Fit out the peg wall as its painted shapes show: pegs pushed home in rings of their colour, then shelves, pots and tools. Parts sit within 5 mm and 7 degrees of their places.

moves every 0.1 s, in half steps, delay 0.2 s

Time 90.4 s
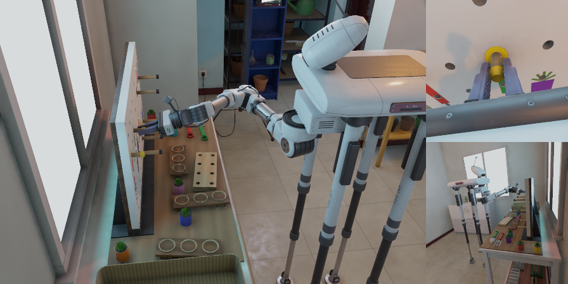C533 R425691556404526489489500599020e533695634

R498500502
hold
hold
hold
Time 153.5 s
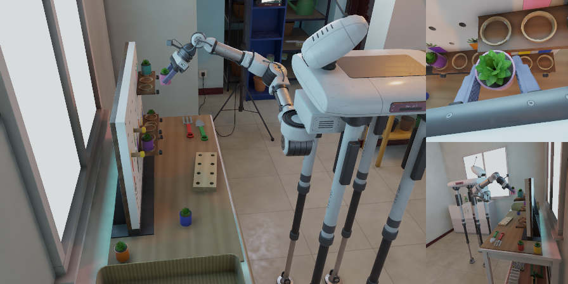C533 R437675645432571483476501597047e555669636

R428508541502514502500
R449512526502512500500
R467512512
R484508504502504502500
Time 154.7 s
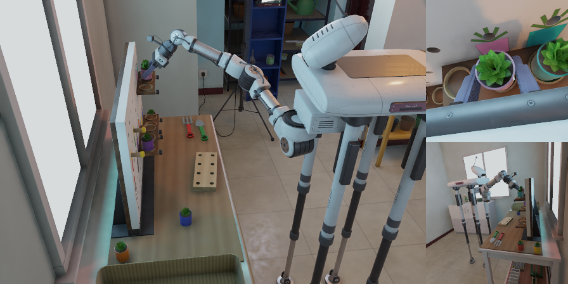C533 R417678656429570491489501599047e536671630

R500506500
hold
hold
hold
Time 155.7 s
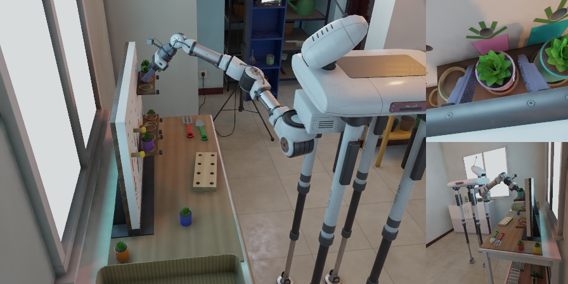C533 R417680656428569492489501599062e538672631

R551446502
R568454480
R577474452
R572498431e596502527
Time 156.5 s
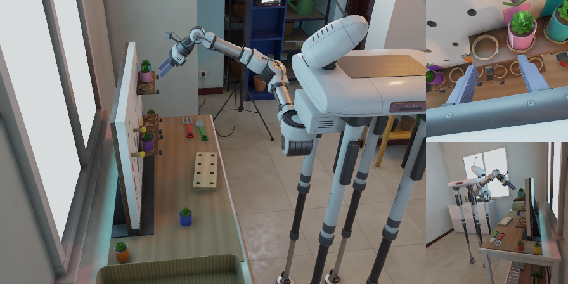C533 R441672638427568492490500599062e567667637

R530536402498498502510
R526538400498500502500
R524538398
R520540399500498502500e501512506
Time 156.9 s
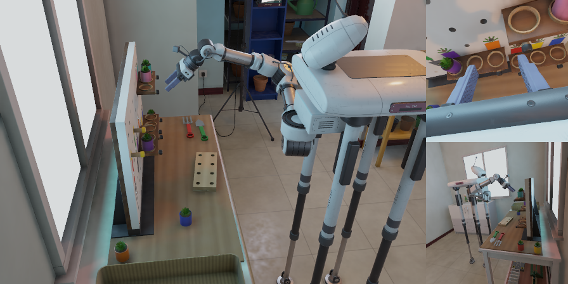C533 R448679619426567492489501599062e576668638

R516540399e489516507
R512540400498500502500e476514505
R510540398e462512503
R506540399500500502500
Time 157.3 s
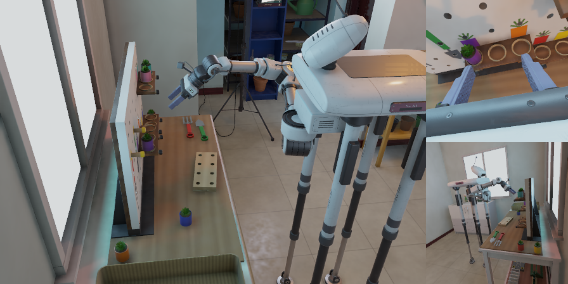C533 R452687597425566492489500599072e574670639

R504542399e447502498
R502542399498498502500e431514496
R498544400498500502500e426502489
R496546402500500502500e419494480
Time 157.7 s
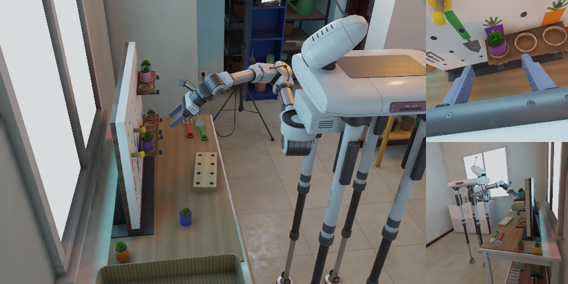C533 R453696574424565492489500599072e562671638

R494544400500500502500e401518478
R490546400498500502500e396522470
R488548403498500502500e398508456
R486548403500500502500e401498447
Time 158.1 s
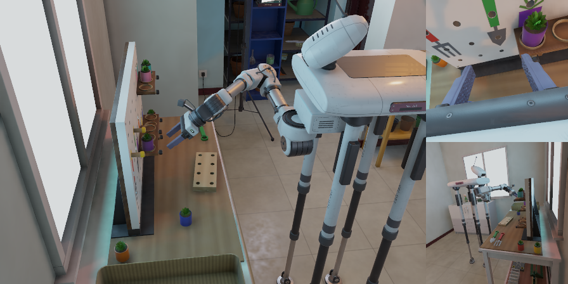C533 R452706553423564491489500599072e542673633

R484548403500500502500
R481550406500500502500
R479552408500500502500
R477554408500500504500
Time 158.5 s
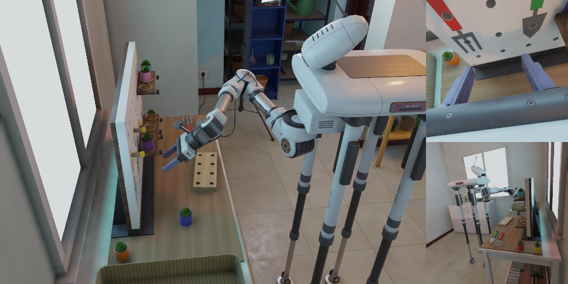C533 R448718529422562492489500599072e520674620

R475554408
R471556411498498502500
R469558413498498502500e440528417
R466560417e447520410
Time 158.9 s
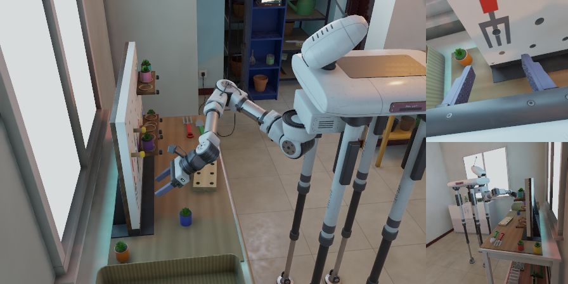C533 R443729511421561492489500599072e502680602

R462560420500500502500e453526413
R458564422498500504500e460540418
R455566429
R455562441500500502500
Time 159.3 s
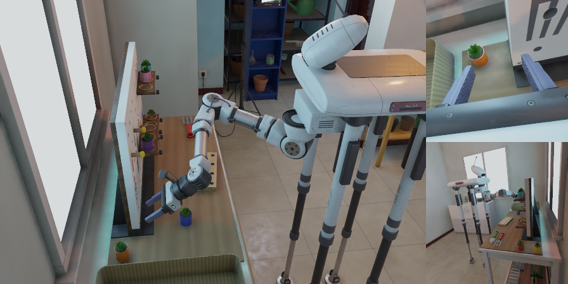C533 R435742493420560491489500599072e491687583

R458554455500500502500
R466540472
R476526489498498502500
R488510497
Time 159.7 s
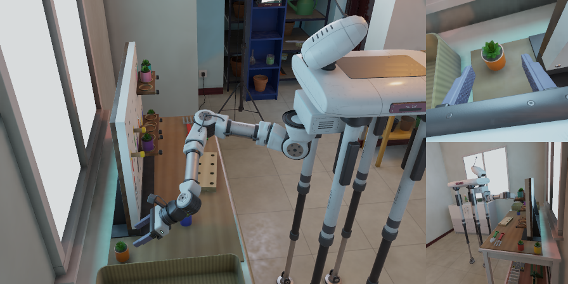C533 R426755481419558492489500599072e487696571

R498502500500500500500
hold
hold
hold
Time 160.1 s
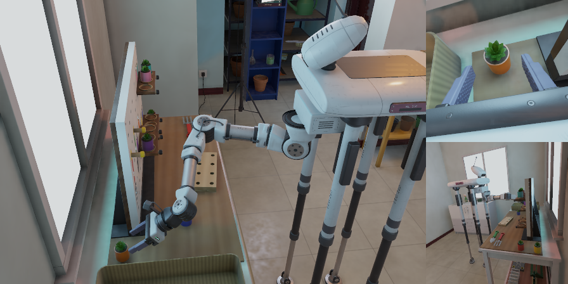C533 R424757480419557491489500599072e487697570

hold
R494506499
R486516498
R473528497
R465538494
R461542493
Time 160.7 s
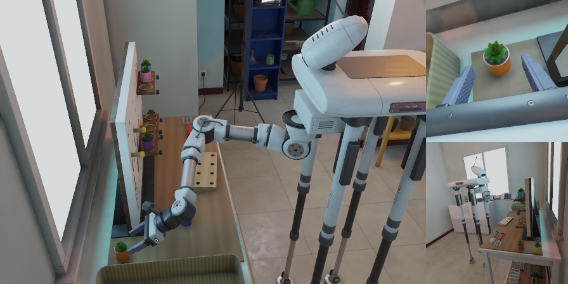C533 R421760480419558491489500599072e487700569

R461540495e498522480
R471530497e498512482
R482518498500500500470e499512488
R490510499e499510494
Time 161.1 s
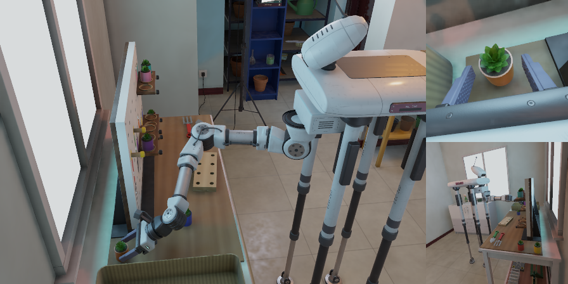C533 R413768479419558491489500599072e486704565

Re500504498
R500500500
hold
hold
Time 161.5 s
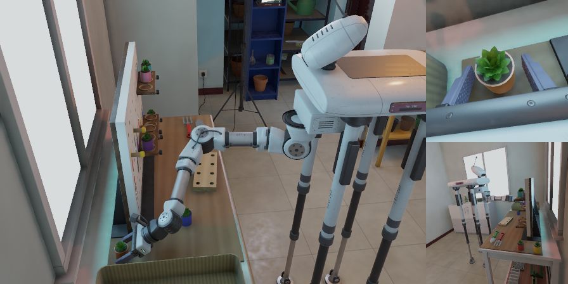C533 R411770478419558491489500599069e486706564

hold
hold
R500500500500500500495
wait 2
R502488500
R506474503500502500500
R526456513500506500500
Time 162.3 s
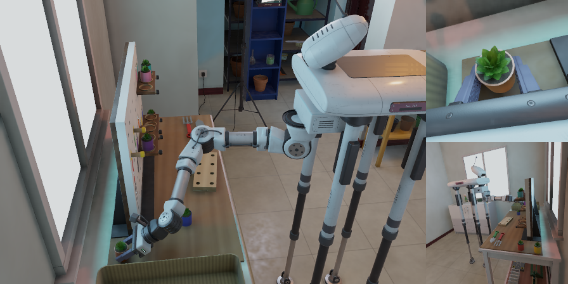C533 R411770479419558491489500599047e486705564

R545442525500508500500
R559430537500510502500e507452537
R566424544500510500500e511444545
R565422551500510500500e516444550
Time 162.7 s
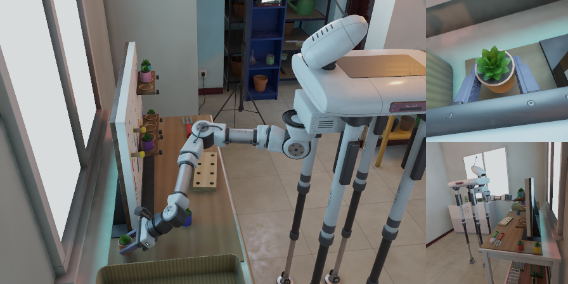C533 R418760482418558494493500600047e487698570

R561426557500510500500e521446554
R558424564500510500500
R555426568500508500500
R549428573502508500500
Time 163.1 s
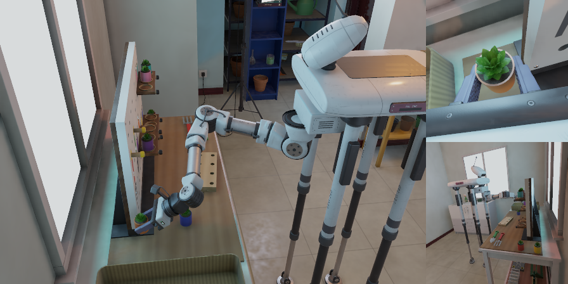C533 R432743493418557500500501600047e491686582

R544430577502510500500
R538432584500510500500
R535434590500508500500e560456577
R528440595500508500500e566468581
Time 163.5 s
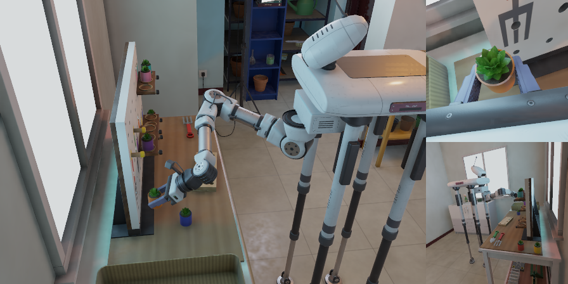C533 R443728509418557505506500600047e500677597

R522446598500508500500e563506585
R514450601500508500500e567520587
R507456606500506500500
R501460607500504500500
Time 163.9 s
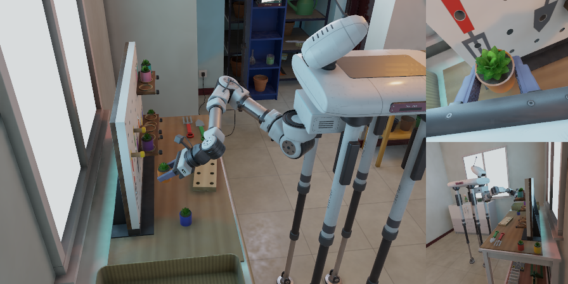C533 R449715530419557509511500599047e514675615

R495466607500504500500
R489474608
R485480609
R479486609
